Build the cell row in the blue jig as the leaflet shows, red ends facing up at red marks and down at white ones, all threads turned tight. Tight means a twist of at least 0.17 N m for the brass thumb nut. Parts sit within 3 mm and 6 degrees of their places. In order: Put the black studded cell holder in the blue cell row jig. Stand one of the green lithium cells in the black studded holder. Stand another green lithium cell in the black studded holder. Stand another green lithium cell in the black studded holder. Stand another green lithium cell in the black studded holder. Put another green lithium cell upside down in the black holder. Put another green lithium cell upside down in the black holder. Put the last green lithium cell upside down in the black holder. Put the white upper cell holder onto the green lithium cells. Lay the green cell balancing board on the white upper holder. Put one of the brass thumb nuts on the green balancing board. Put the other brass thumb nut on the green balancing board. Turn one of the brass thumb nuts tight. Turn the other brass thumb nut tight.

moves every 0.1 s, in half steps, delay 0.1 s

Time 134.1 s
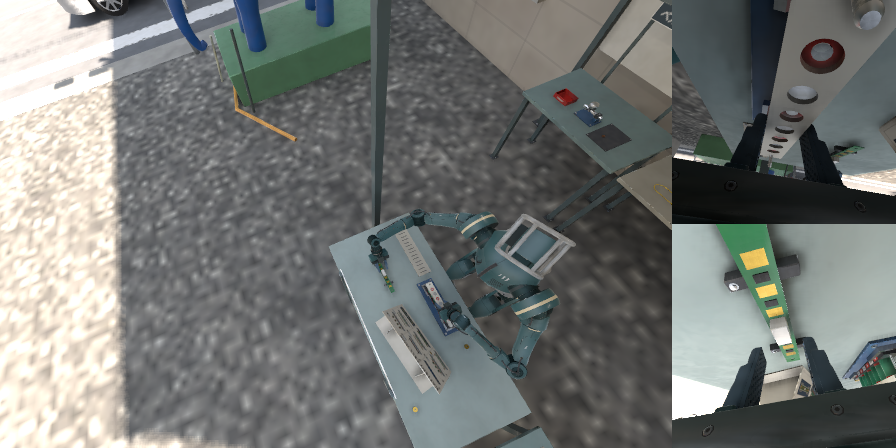C563 R525920369522579443593500537040e580875433 L600915320478579558406500465036e666889238

R506524482501500502500
R505522485
R506518489
R503512492
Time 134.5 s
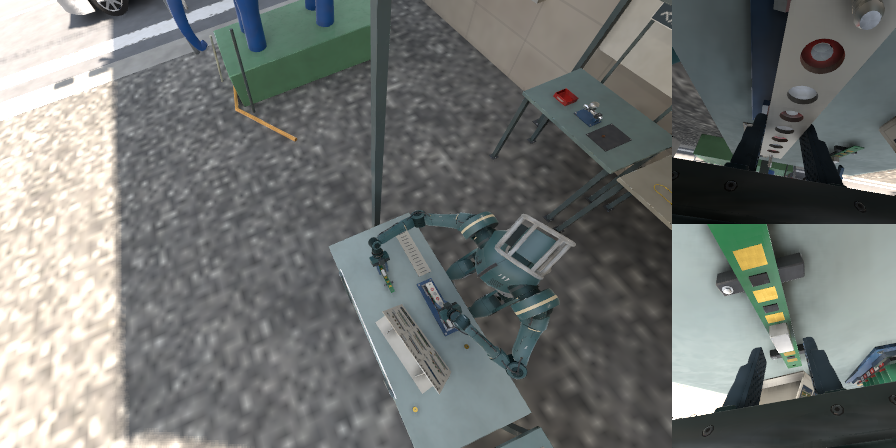C563 R526925366522579443593501537040e581877432 L600915320478579558406500465036e666889238

R500506496
R500504500
hold
hold
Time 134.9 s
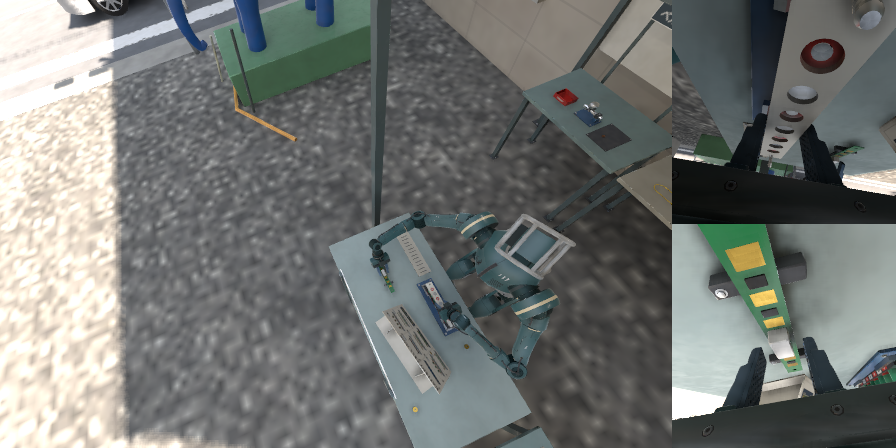C563 R526927365522579443593501537040e581878431 L600915320478579558406500465036e666889238

R500500500500500500472
hold
hold
hold
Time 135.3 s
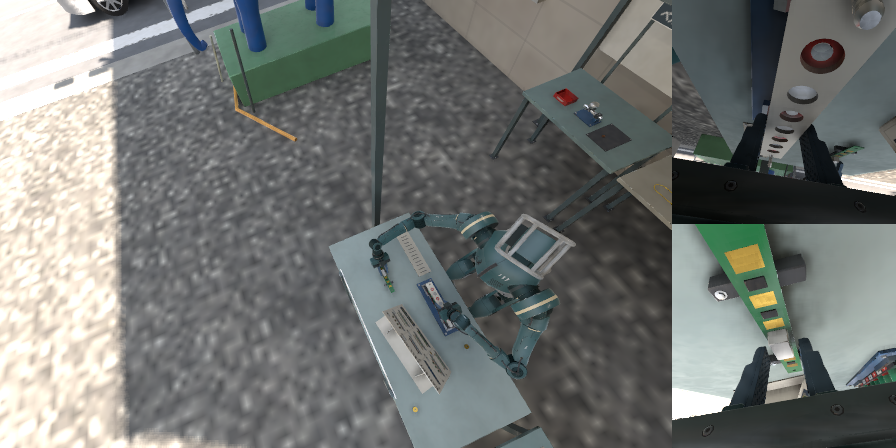C563 R526927365522579443593501537023e581878431 L600915320478579558406500465036e666889238

hold
hold
hold
hold
L500502500500500500510
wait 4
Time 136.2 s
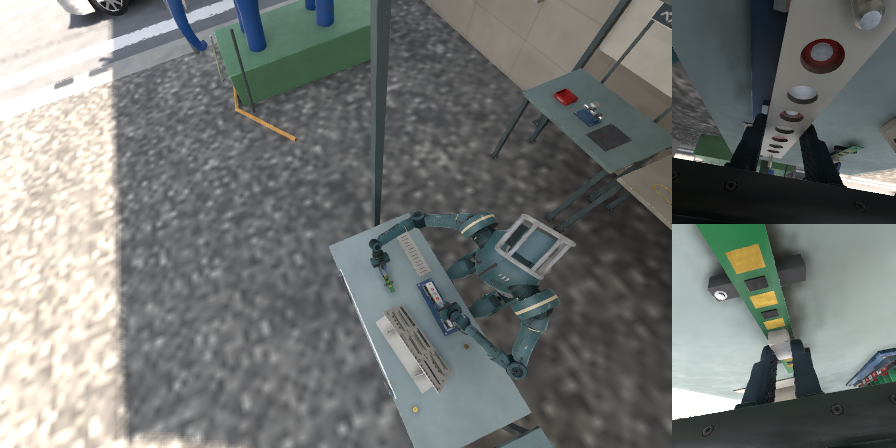C563 R526927365522579443593501537017e581878431 L600915320478579558406500465036e666889238

hold
hold
hold
R500486500 L501486497
R502462499 L502466490
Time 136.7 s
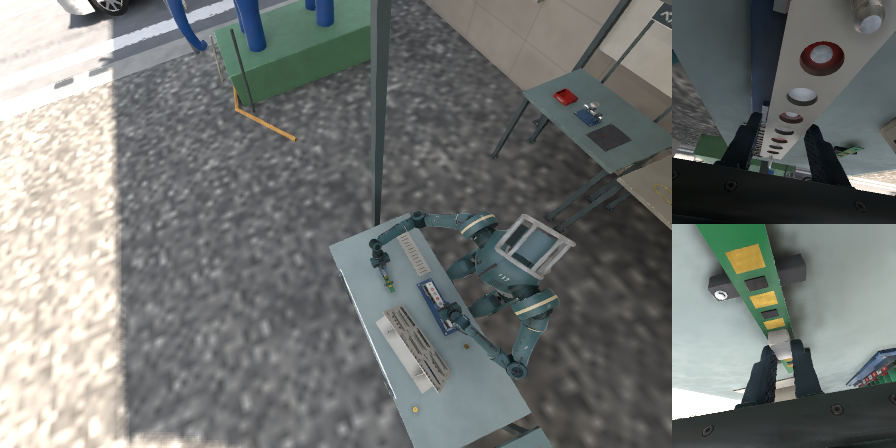C563 R526927365522579443593501537017e581878432 L600915319478579558406500465046e666889238

R514440487 L505450472500500500514
R537432469e505482526 L509442449
R557438454e507486527 L508448427
R570446444e506492519 L508464412
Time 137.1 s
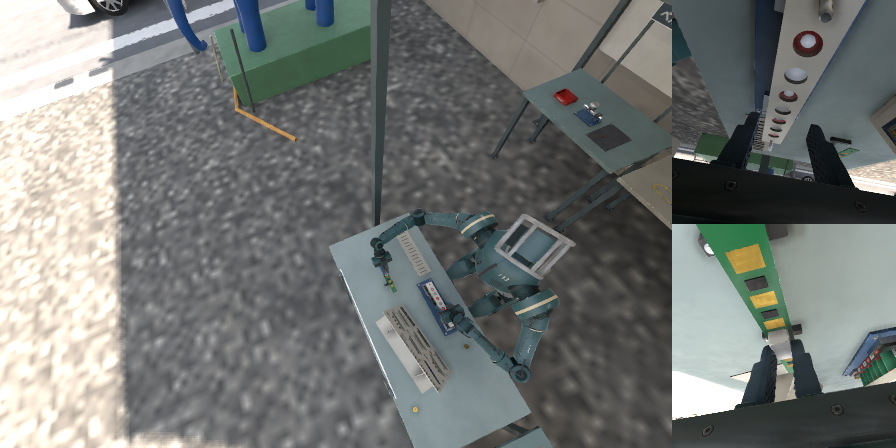C563 R530916363521580443593501537017e581875435 L601906314478579558406500465054e667884234

R576458439 L507478404
R579464436 L505486400
R579468436 L505490400
R581472435 L505494400
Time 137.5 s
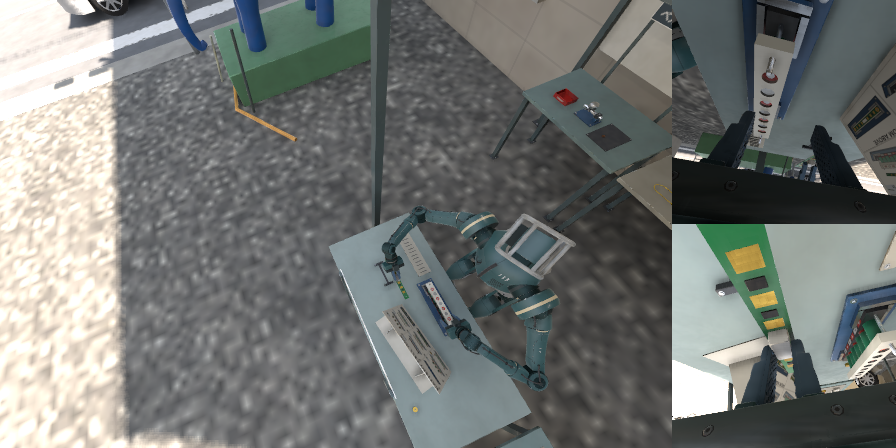C563 R547905348521580443593501536017e583875438 L602900291478579558406500465060e681872225

R581474435 L503496401
R581476435 L503496401
R581478435 L504496403
R582482437 L507494408
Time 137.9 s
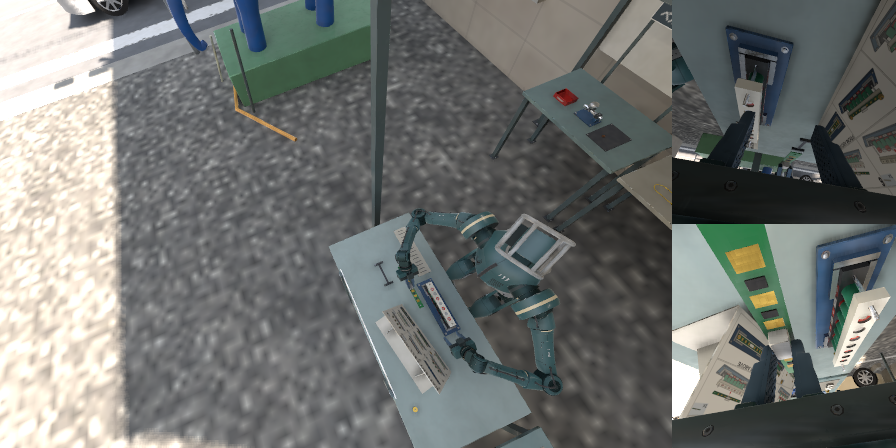C563 R563901336521580443593501536017e582876434 L603899272479578558406500465060e687868223

R584486436 L504494422
R584490436 L503494445
R580498438 L501496467
R579508440
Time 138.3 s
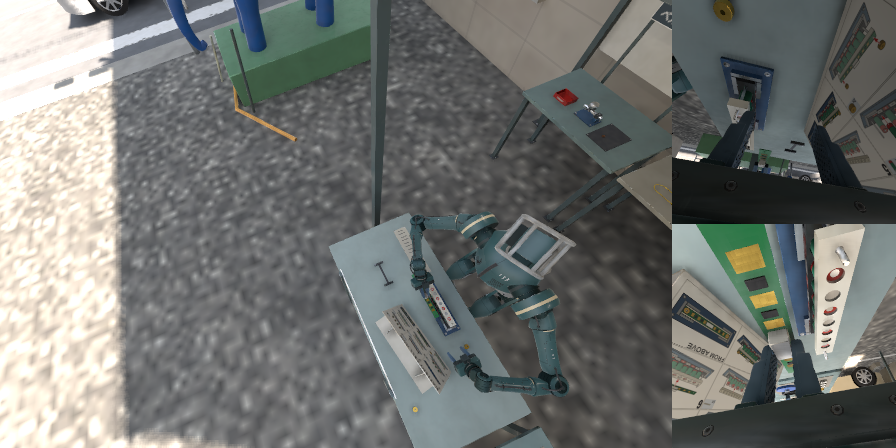C563 R580898323521580443593501536017e579879425 L603898256479578558406500465060e690865222

R566518455 L501500497
R546526474
R521524489
R507514497
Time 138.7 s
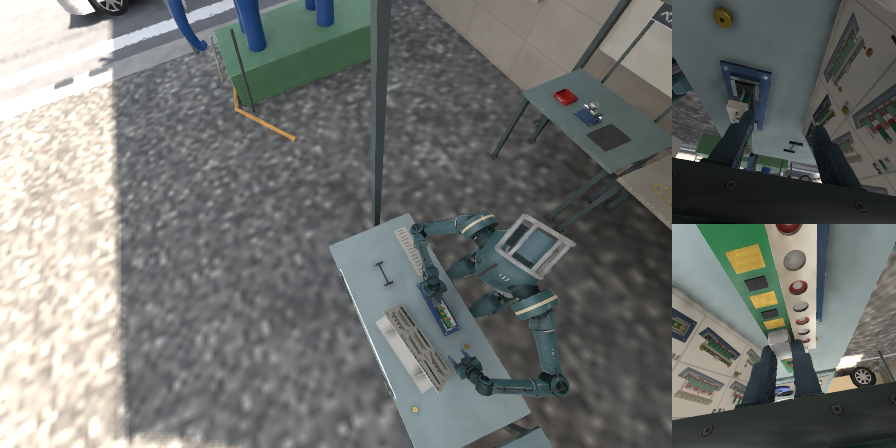C563 R594901313521579443593502536017e580884415 L604898254479579558406500465060e690864222

hold
hold
hold
R506500504
R513500505
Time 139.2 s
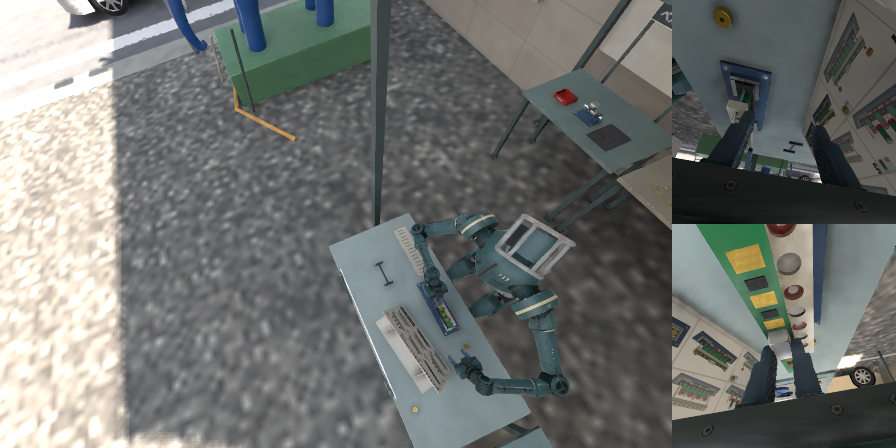C563 R595903312521579443593501536017e580885415 L604898254479579558406500465060e690864222

R521502508
R521502508
R516504506499500503500
R510506502
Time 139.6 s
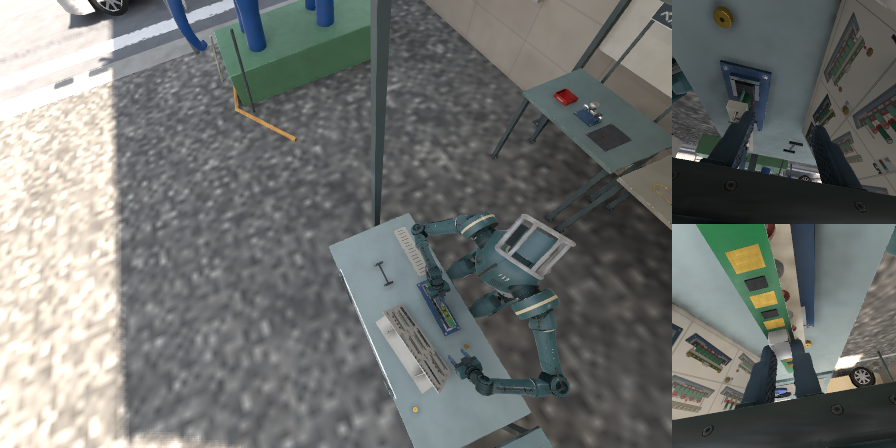C563 R599903314521579443593502536017e581886416 L604898254479579558406500465060e690864222

R505506502500500500500
R503506501
R500506500
R500508500
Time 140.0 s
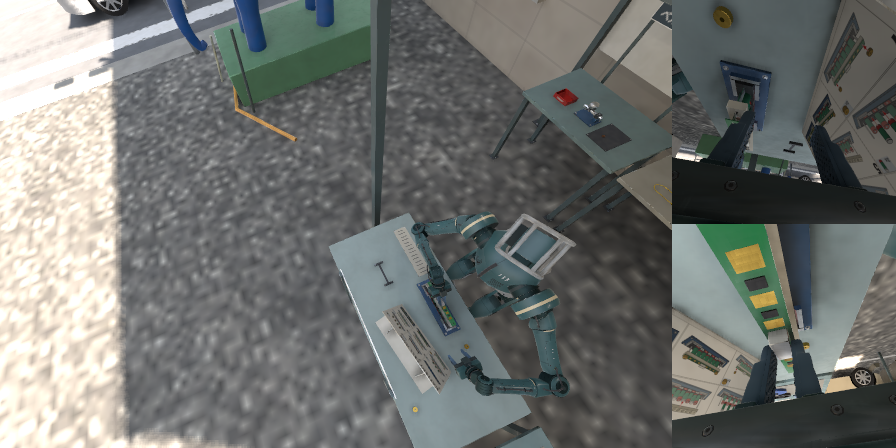C563 R600904314520579443593502536017e582886417 L604898254479579558406500465060e690864222

R500512500
R500518500
R500522500
R500522500
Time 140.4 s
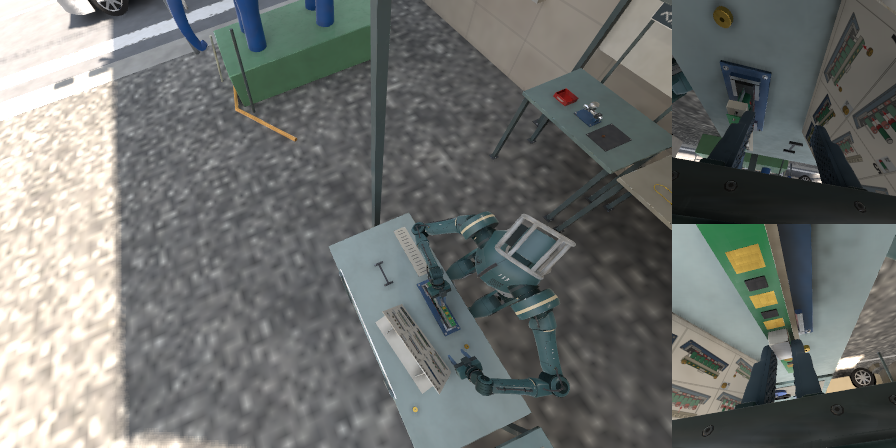C563 R600907314520579443593502536017e583887418 L604898254479579558406500465060e690864222

R500514500
hold
hold
R498502501500500500511
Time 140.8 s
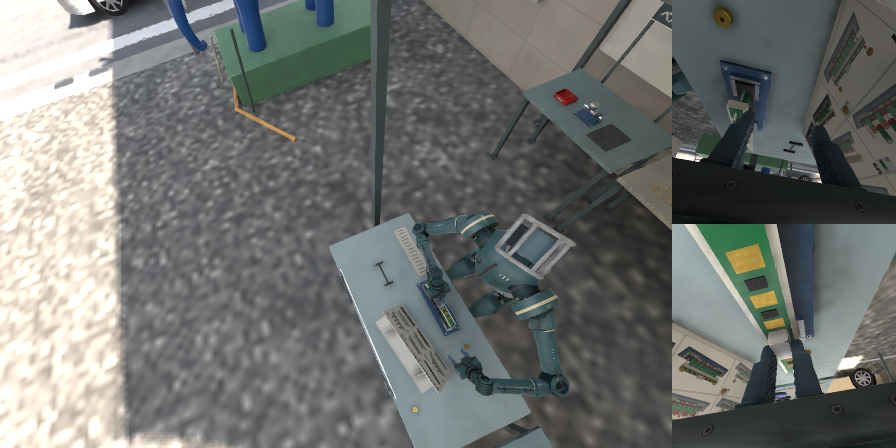C563 R600910314520579442593502536017e584888418 L604898254479579558406500465060e690864222

hold
hold
hold
R499490503
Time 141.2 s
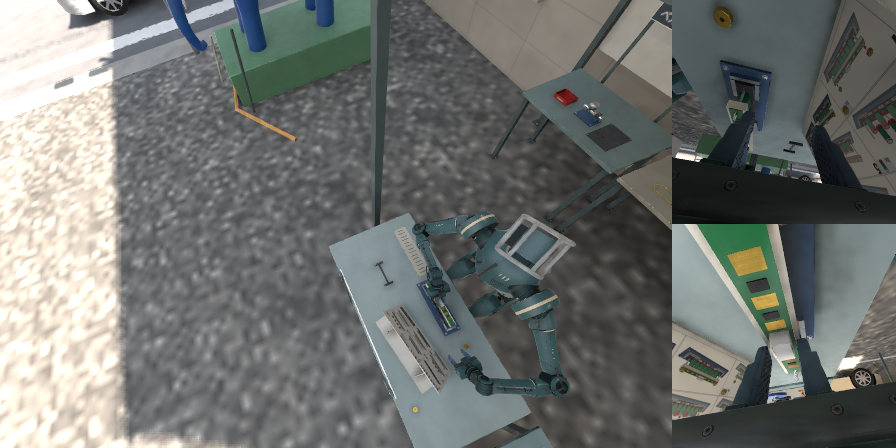C563 R600910314520579442593502536028e584888418 L604898254479579558406500465060e690864222

R498476505
R496460510
R494452518
R493454520
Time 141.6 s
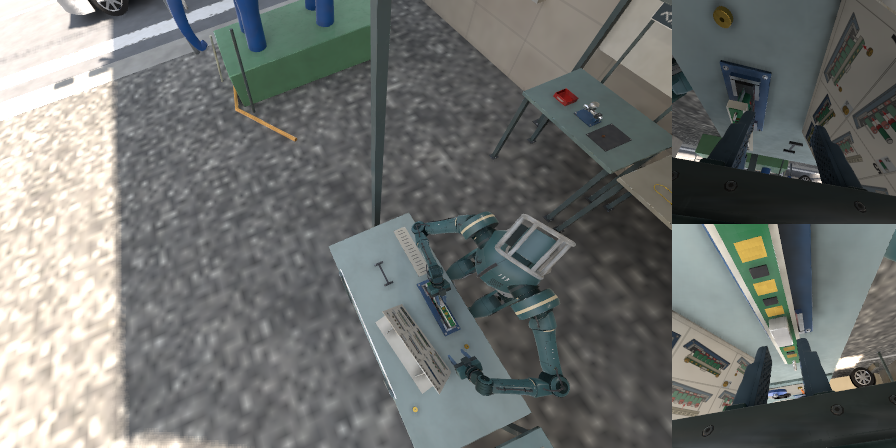C563 R599903317520579442593502536028e582885419 L604898254479579558406500465060e690864222

R494464516
R495480509
R499492503
hold
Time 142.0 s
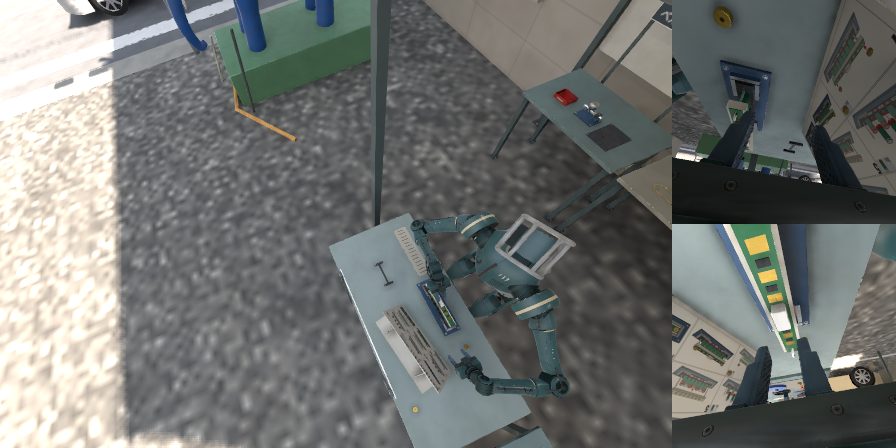C563 R598898319520579442593502536028e580883420 L604898254479579558406500465060e690864222

R500500500
hold
B499501500
B499505500
B500510500
B501515500
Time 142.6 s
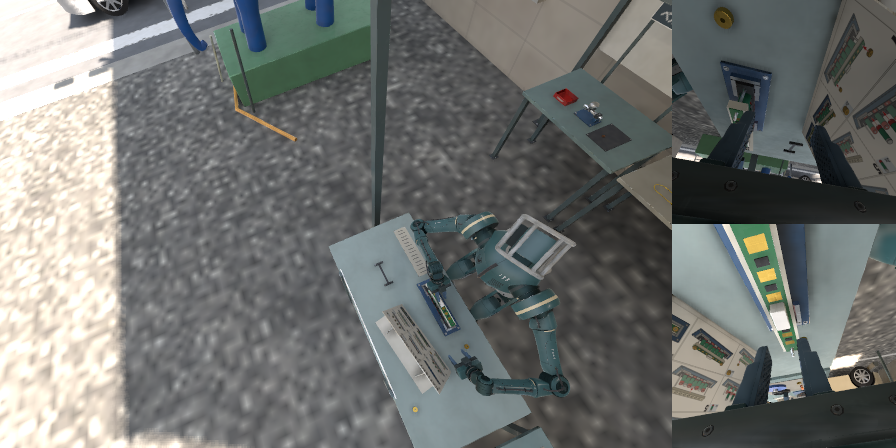C563 R599897319520579442593502536028e581883420 L604898254479579558406500465060e691864222

B500520500
B500524500
B500528500
B500531500
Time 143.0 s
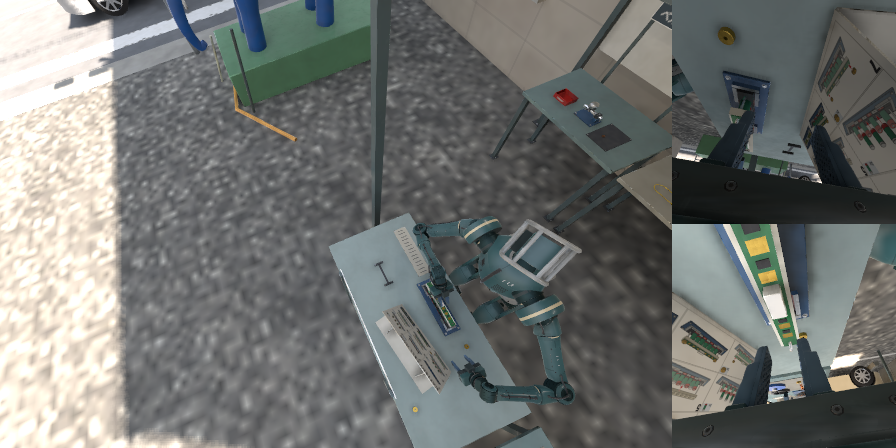C563 R602898311520579442593502536028e584883412 L607898246479579558406500465060e694864214

B500534500
B500536500
B500537500
B500537499
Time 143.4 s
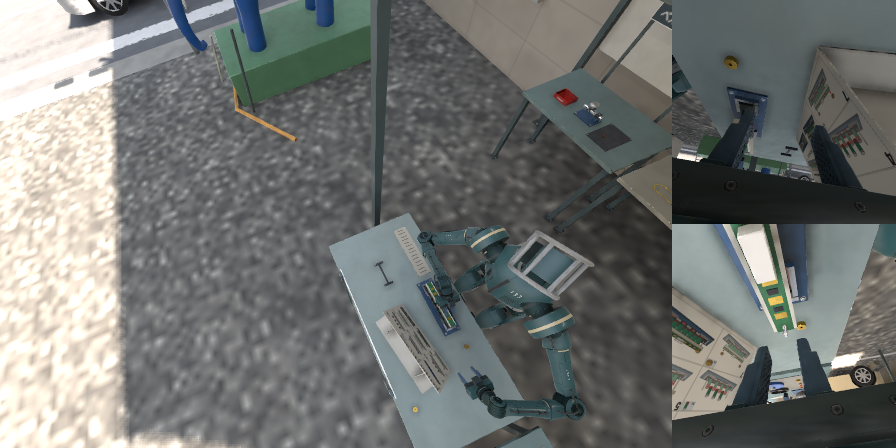C563 R607898296520579442593502536028e590883395 L613898231479579558406500465060e700864197

B500537499
B500536500
B500535500
B500532500
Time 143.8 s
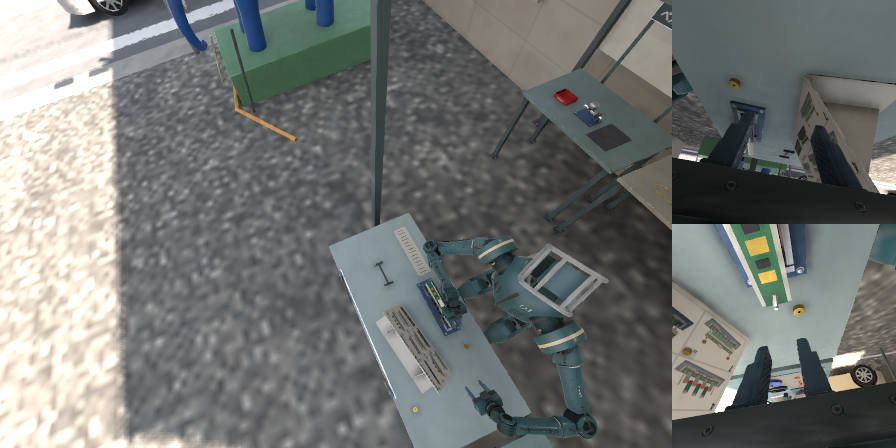C563 R612898283520579442593502536028e595883385 L618898218479579558406500465060e705864186

B500529500
B500526500
B500521500
B500517500
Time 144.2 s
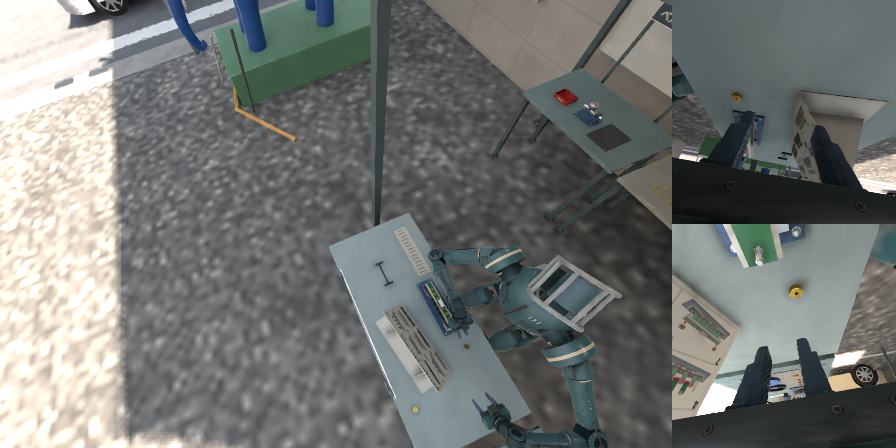C563 R617898271520579443593502536028e599883373 L623898206479579558406500465060e709864174

B500512500
B500507500
hold
hold
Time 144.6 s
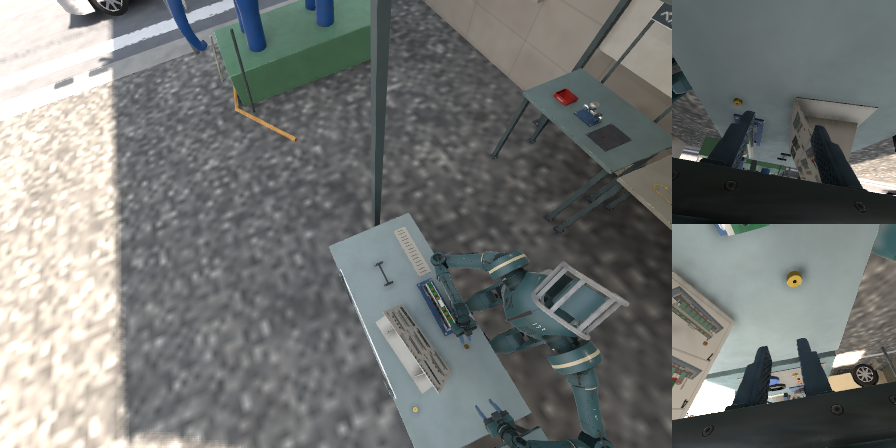C563 R619898266520579443593502536028e601883367 L625898201479579558406500465060e711864169

R484500520500500500532 L482504499501492502482
R470498541 L464512496501482502500
R454498561 L443518494502474504500
R444498574 L427520492502468504500
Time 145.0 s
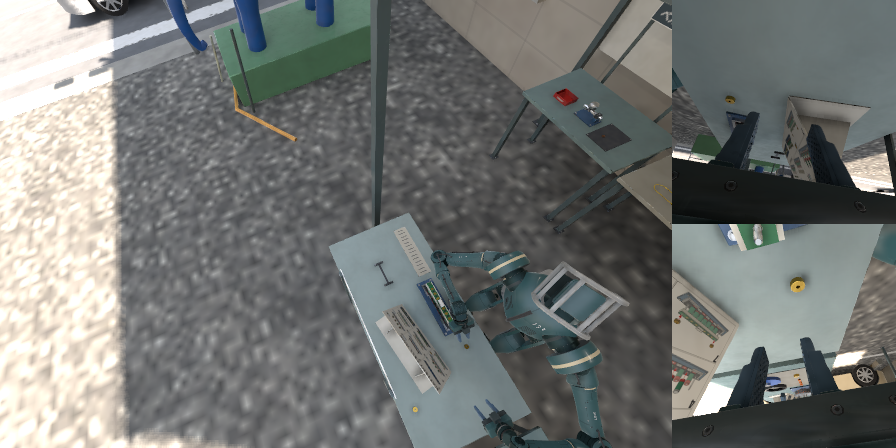C563 R616897270520579443593502536040e602881372 L621899200475578557409500460046e710865170

R440498580 L420522491504464505500
R439498580 L420524491502464506500
R439498580 L422524490502464504500
R439498580 L421524488502464504500
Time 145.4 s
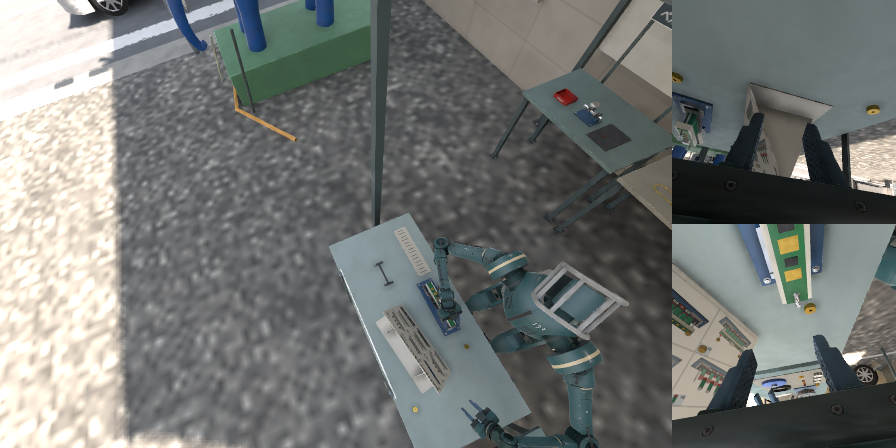C563 R602897289520579443593502536060e608874393 L603904199457576549423498436042e700873173

R437498581 L419526489502464506500
R439498580 L421526488502464506500
R439500580 L423528487502462506500
R439500580 L423528487502464506500
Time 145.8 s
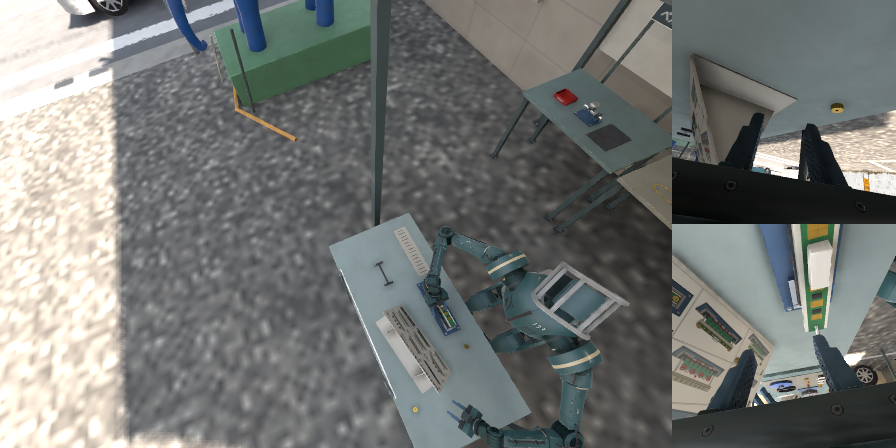C563 R591896304521579443593502536060e613868401 L588909197445574539440498420042e693877176

R440500578 L423528487502464506500
R445500571 L425528486502464506500
R458502555 L427534487502462504500
R473502538 L427534487502464504500
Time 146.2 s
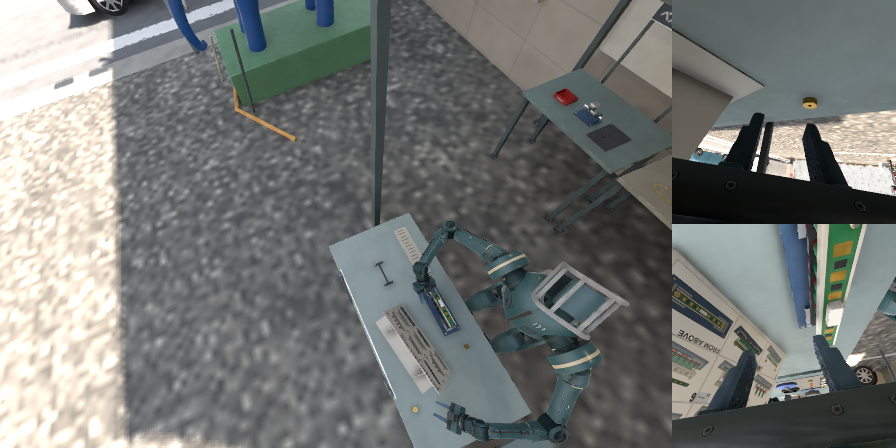C563 R578896320521579443593502536060e617863407 L571915194434571525463498407042e683882181

R486502519 L433536490502464506500
L441536490502468506500
R500500500 L457532492502474504500
L472524495501482502500
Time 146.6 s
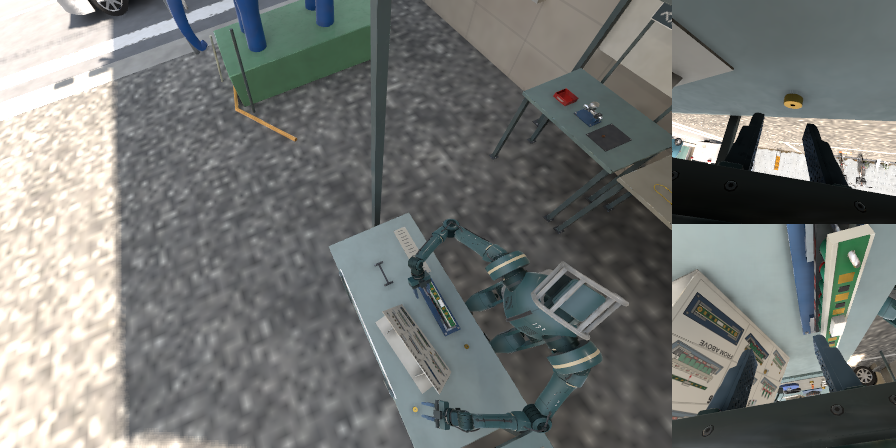C563 R575897325521579443593502536060e618862408 L556923192427568507490500401042e670886191

L486514497
hold
hold
hold
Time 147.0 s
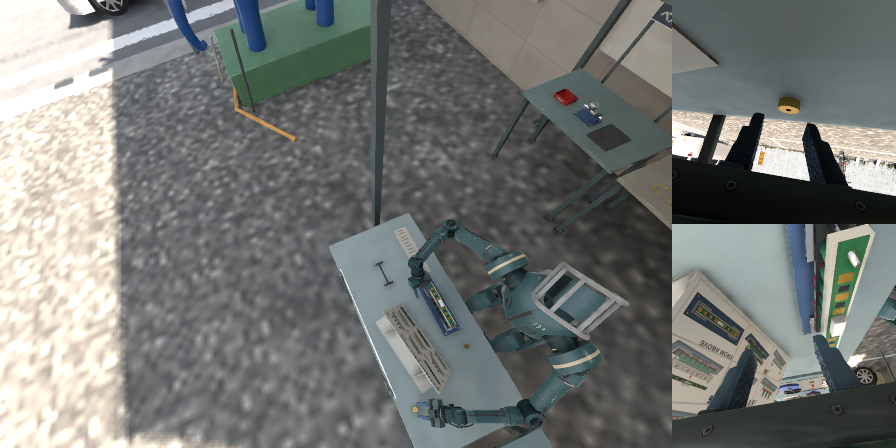C563 R574897325521580443593502536060e618862408 L553926192427568503495500400042e669886193

L502502499500498500500
L500502500
L493510499
L486518497
L484522498
